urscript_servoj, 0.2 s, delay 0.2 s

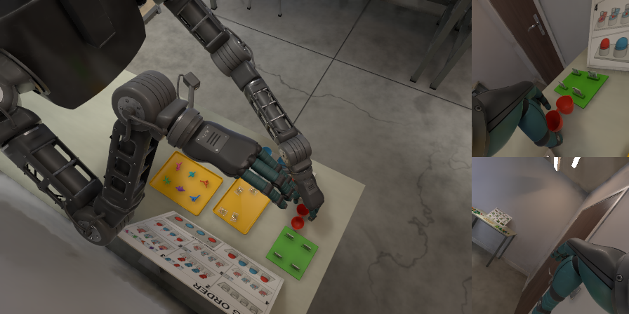R joints 48 13 -26 121 3 -98 30, 587 -119 521, 50 1 -87, 87 0 50, 96, tips 15 -12 123, 21 106 124, 4 106 125, -13 107 122. L joints 38 8 -44 56 32 -41 7, 654 36 37, 1 -12 -99, -91 41 -6, 35, tips 15 -12 125, 15 -81 125, 6 -44 74, -10 -40 66. Torso joints 469. Base. Camera 684 -288 995, -29 35 -89, 84 53 -7
servoj([0.8367, 0.2283, -0.4621, 2.1061, 0.0540, -1.7055, 0.5186]) # right
rq_move(0) # right
set_thumb([0.015, -0.012, 0.123]) # right
set_index([0.021, 0.106, 0.124]) # right
set_middle([0.004, 0.106, 0.125]) # right
set_ring([-0.013, 0.107, 0.122]) # right
servoj([0.6560, 0.1403, -0.7683, 0.9756, 0.5589, -0.7170, 0.1187]) # left
rq_move(161) # left
set_thumb([0.015, -0.012, 0.125]) # left
set_index([0.015, -0.081, 0.125]) # left
set_middle([0.006, -0.044, 0.074]) # left
set_ring([-0.010, -0.040, 0.066]) # left
set_torso([0.469])
set_base([0.000, 0.000, 0.0000])

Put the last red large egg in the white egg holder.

servoj([0.6561, 0.1387, -0.7680, 0.9715, 0.5577, -0.7133, 0.1197]) # left
rq_move(176) # left
set_thumb([0.015, -0.014, 0.125]) # left
set_index([0.015, -0.078, 0.125]) # left
set_middle([0.006, -0.044, 0.073]) # left
